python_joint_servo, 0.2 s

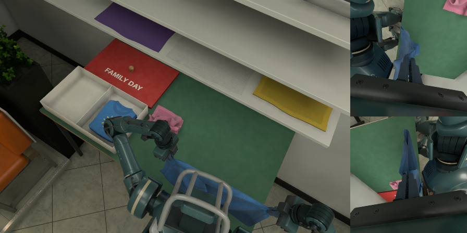R joints 137 65 -67 111 -29 114 -11, 211 -238 439, 5 36 -93, -100 3 -4, 3. L joints 112 55 -47 122 143 -113 -1, 226 196 371, 1 -25 -97, 100 -3 1, 4. Torso joints 319. Base. Camera -134 31 1420, 45 20 -87, 50 -87 5
right.servo_j([2.390, 1.141, -1.168, 1.932, -0.515, 1.994, -0.194])
right.gripper.move(0.003)
left.servo_j([1.948, 0.963, -0.818, 2.135, 2.487, -1.979, -0.009])
left.gripper.move(0.004)
torso.move(0.319)
base.move(0.000, 0.000, 0.000)

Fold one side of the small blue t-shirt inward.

right.servo_j([2.350, 1.160, -1.170, 1.980, -0.643, 1.954, -0.277])
right.gripper.move(0.000)
left.servo_j([1.924, 1.003, -0.898, 2.154, 2.376, -1.932, -0.122])
left.gripper.move(0.003)
